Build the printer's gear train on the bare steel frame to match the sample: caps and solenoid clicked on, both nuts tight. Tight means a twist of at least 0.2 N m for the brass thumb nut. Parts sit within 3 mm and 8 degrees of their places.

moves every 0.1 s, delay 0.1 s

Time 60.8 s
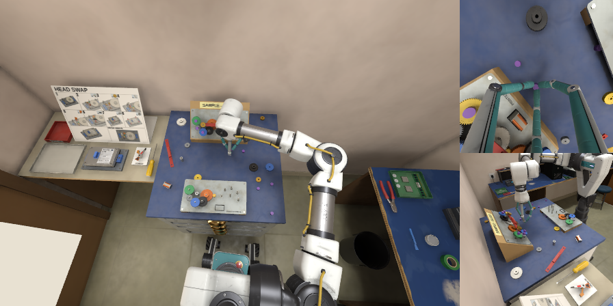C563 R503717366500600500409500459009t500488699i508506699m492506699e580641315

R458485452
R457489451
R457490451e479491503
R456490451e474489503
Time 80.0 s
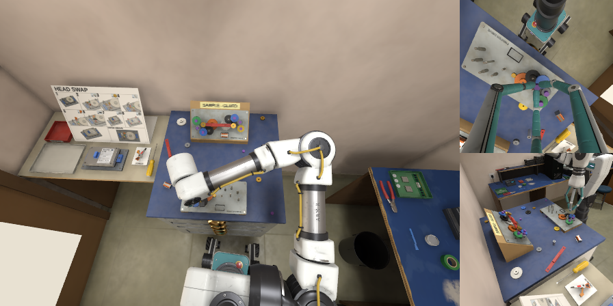C563 R469706303501600500400501495008t500491699i510506699m490506699e558625315

hold
R499502498
hold
hold
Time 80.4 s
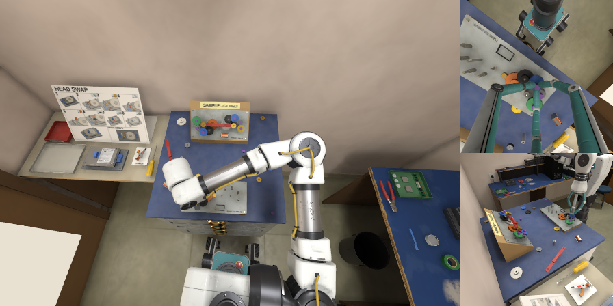C563 R467709302500600500400500495008t500491699i510506699m490506699e557626315

R501500499
R502501499
R502501499e504497499
R500502499e501497499
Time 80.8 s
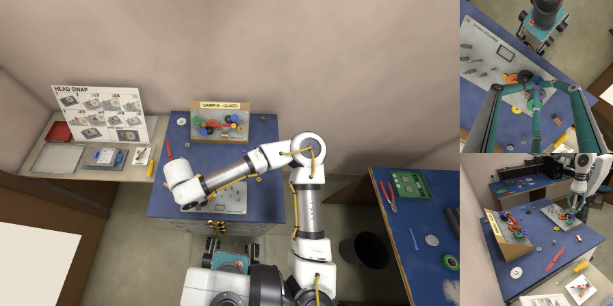C563 R468710302500600500400500495008t500491699i510506699m490506699e558626315

R499502499
R499504499
R499504500
R499503499
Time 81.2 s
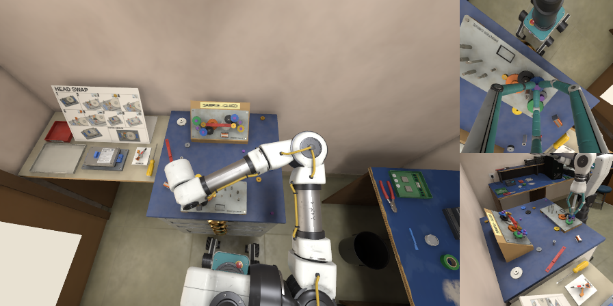C563 R468711302500600500400500495008t500491699i510506699m490506699e558626315

R499503499
R499503499
R499502499t500507498i487493495m512494495
Rt500505499i489495496m509495496
